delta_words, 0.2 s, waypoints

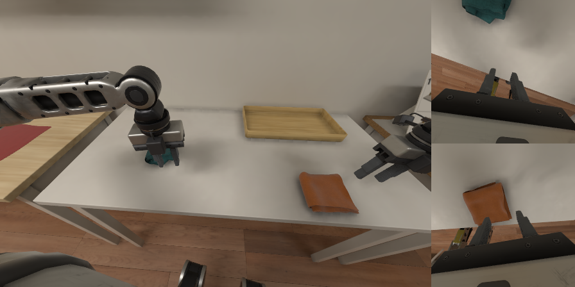R 427 336 225, -17 98 1, 98 17 -5, 55. L -131 315 256, 1 100 0, 99 -1 11, 33. Base. Camera 448, 0 69 72, 100 0 0

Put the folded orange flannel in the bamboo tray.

R left 5 up 8 near 3 tipnear 1 cw 5 tipright 5 open 22 L left 10 down 2 away 14 cw 1 open 31 B500500500
